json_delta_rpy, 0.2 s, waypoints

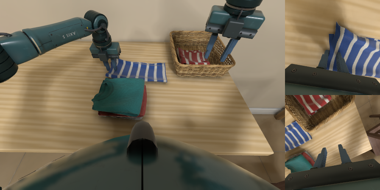R 448 -221 181, -1 0 -100, -34 -94 0, 36. L 587 142 14, 6 -6 -100, -12 -99 6, 24. Base. Head 0 52. Camera 104 0 425, 62 0 -79, 0 -100 0

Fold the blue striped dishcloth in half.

{"right": {"position": {"x": 0.4, "y": 0.1, "z": -0.3}}, "left": {"position": {"x": -1.0, "y": -5.5, "z": -3.0}, "rotation": {"roll": -0.4, "pitch": 0.0, "yaw": 0.0}, "grip": 0.14}, "base": {"forward": 0.0, "left": -0.1, "turn_left": 0.0}, "head": {"pan": 0.1, "tilt": 0.0}}
